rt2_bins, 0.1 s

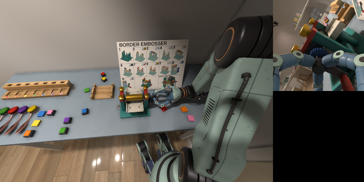R 307 9 96, 22 98 0, 1 0 -100, 15, tips 0 -16 132, 14 7 132, -14 7 132. Base. Camera 77 185 507, 57 -20 -80, -34 -94 0

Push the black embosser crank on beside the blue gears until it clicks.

0 128 129 128 128 128 128 255 128 128 128 128 128 128 128 128 128 128 128 128
